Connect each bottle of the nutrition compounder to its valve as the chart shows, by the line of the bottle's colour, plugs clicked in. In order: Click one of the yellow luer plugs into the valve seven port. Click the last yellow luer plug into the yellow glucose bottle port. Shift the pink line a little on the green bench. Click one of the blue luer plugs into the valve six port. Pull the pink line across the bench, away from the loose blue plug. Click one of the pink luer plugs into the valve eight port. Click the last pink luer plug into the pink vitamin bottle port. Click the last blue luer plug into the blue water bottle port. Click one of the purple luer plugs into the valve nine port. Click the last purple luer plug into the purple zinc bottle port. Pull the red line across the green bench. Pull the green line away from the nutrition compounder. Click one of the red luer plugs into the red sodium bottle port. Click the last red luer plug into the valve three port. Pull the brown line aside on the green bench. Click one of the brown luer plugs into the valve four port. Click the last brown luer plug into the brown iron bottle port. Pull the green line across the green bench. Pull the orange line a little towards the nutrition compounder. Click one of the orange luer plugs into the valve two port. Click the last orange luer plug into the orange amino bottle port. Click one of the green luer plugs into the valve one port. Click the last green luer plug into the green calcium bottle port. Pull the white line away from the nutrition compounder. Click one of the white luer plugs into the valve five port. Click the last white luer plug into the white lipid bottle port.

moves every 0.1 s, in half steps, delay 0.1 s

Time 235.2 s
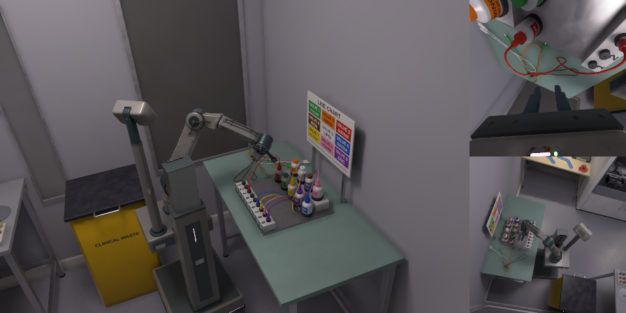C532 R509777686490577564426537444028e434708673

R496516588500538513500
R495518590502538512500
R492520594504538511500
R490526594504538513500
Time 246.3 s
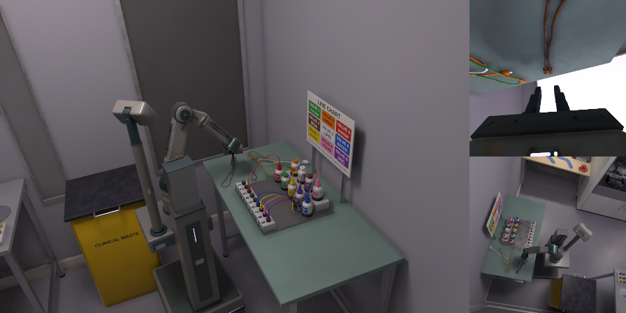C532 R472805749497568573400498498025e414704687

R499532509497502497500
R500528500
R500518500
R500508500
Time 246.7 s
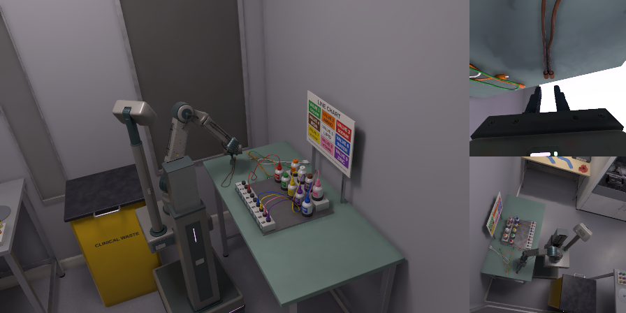C532 R472811753500571571400500500025e415705692

hold
hold
R499502504
R500512525
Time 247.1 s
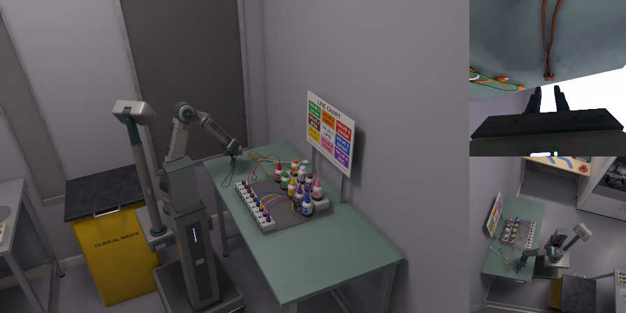C532 R472812753500571571400500500025e416706693

R500524551
R501532565500502500500
R502530563
R501526552
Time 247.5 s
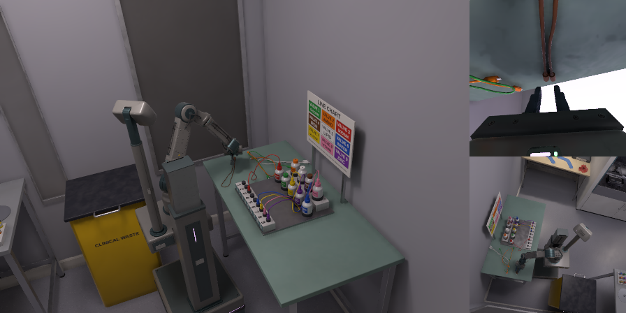C532 R473816762500571571400500500025e418709699

R501522542
R500520525
R499522511
R501520502
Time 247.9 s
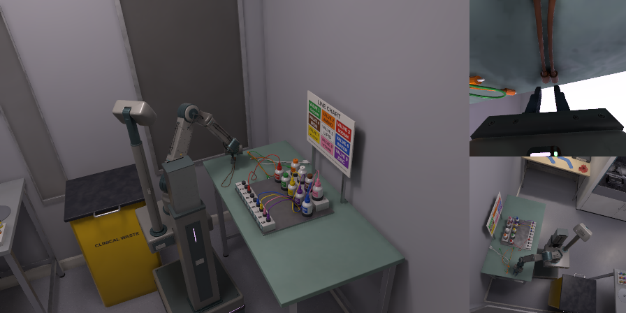C532 R473822771500571571400500501025e420713706

R500516500
hold
R500510500
hold
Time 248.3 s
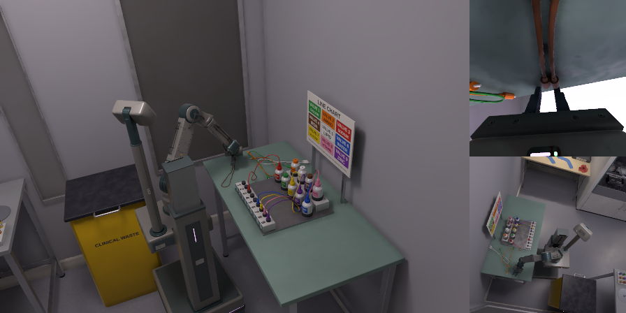C532 R473824771501570571400500501025e421715707

hold
R500504500
R499500498
R500498487
R499498473
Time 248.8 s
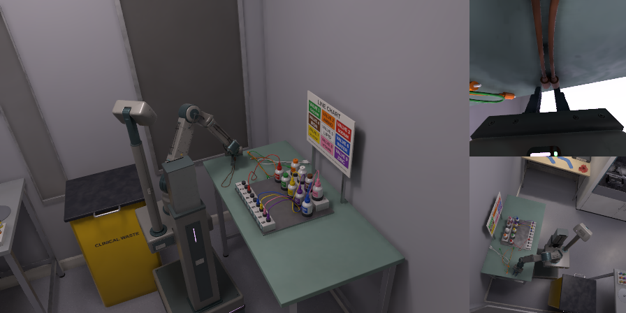C532 R473824771501570571400500501025e421714707

R500498464
R500500464
R500500462
R500500462
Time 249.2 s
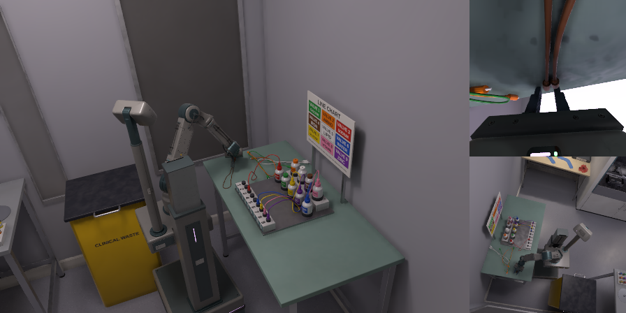C532 R473823765501570571400500501025e421713704

R500500475
hold
R499500503
R499500503
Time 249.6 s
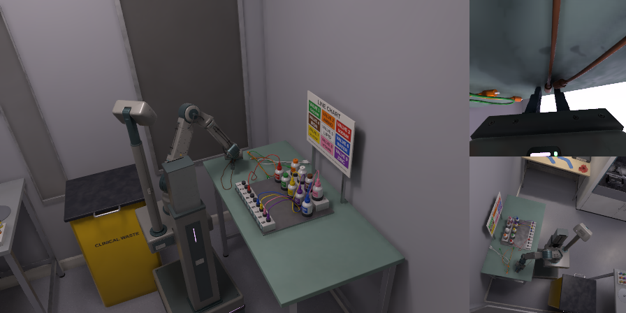C532 R473823760501570571400500501025e421712702

hold
hold
R500502500500500500475
R500504500
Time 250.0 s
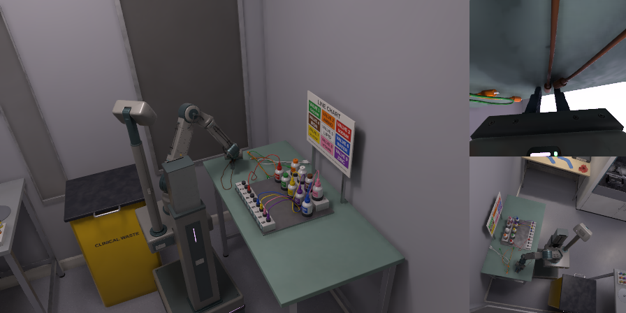C532 R473823760501570571400500501025e421712702

hold
hold
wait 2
R499498509
R498494520
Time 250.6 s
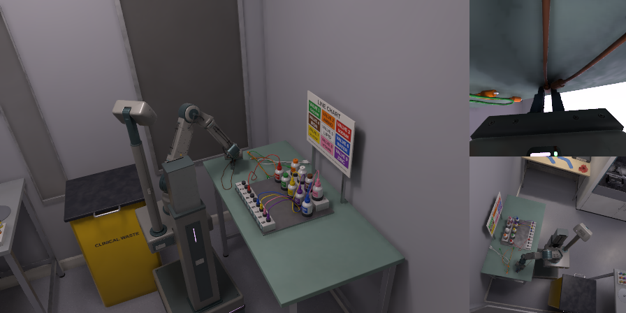C532 R473824760501570571400500501012e421712702

R498496526
R499500523
R501502515
R500500506500500500510
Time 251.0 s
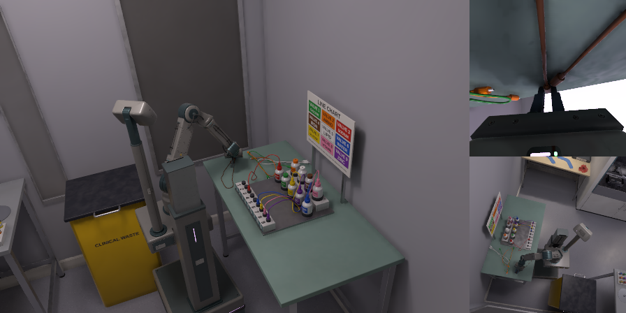C532 R472823764500571571400500501012e421713704

R500500500500500500507
hold
R500500500
R499500498
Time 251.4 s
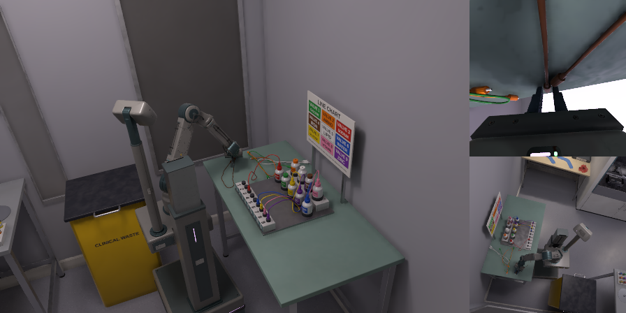C532 R472823765500571571400500501019e421713704

R500500487
R501500478
R500500481
hold
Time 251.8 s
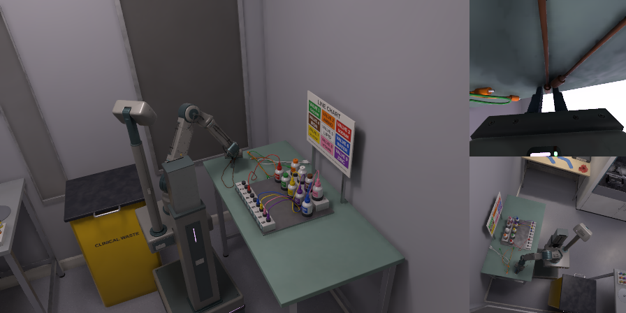C532 R473823763500571571400500501019e421712703

hold
R500502500
R500502500500500500481
hold
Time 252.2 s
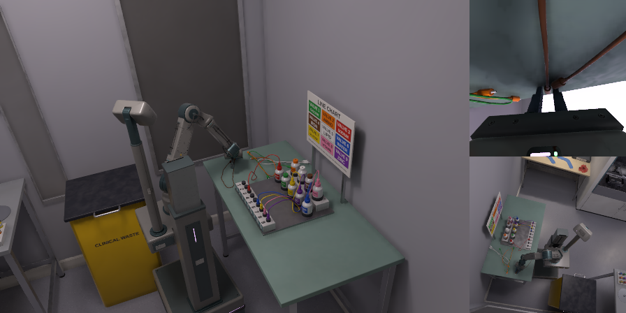C532 R472823762500571571400500501019e421712703

hold
hold
hold
hold
R502490499499498492500
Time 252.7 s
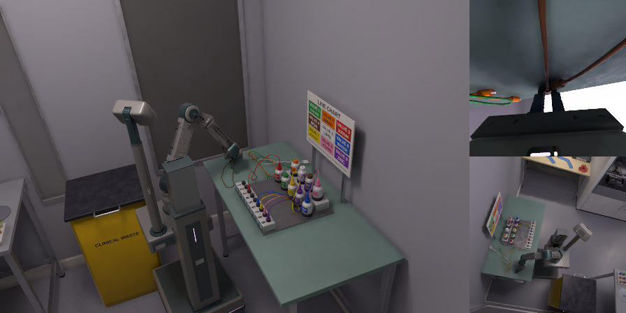C532 R472824762500571571400500501013e421712703

R501480497499496484500
R501468491497494473500
R506462485495492466500
R508460480495490461500
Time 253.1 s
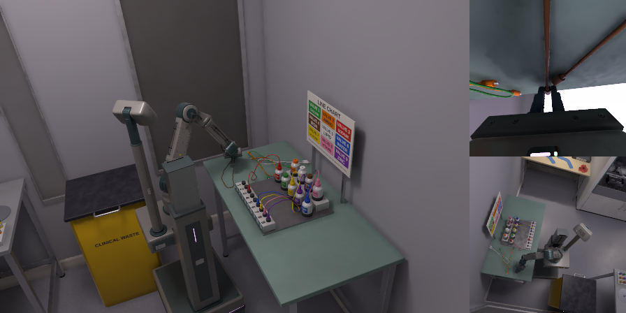C532 R473819761508571570401514497012e415708698

R509460478495490461500
R510462473493488462500
R511460469494488464500
R512460468494486464500
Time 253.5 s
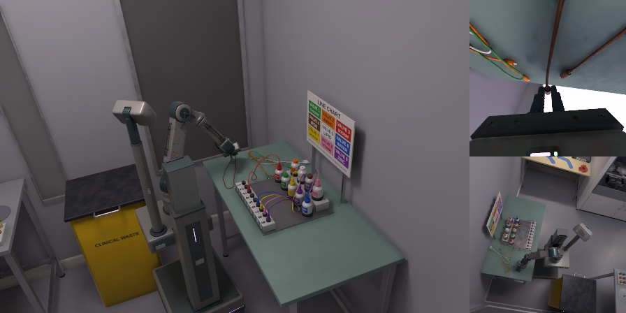C532 R475812756521570568408537490012e410704692

R514460466494486464500
R515460463492486465500
R516460461492484465500
R518458458492482465500
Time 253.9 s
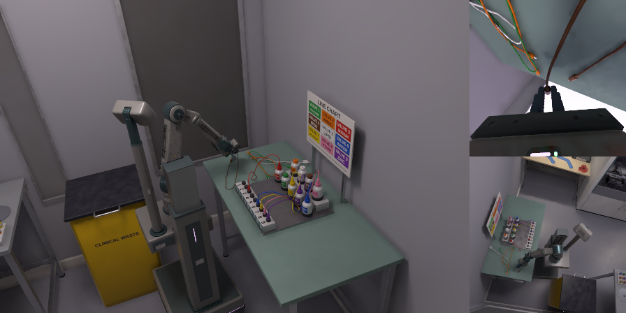C532 R477803749532566568422559479013e405700682

R518460458492482465500
R517458456492482465500
R519458456491482467500
R520458453491480467500
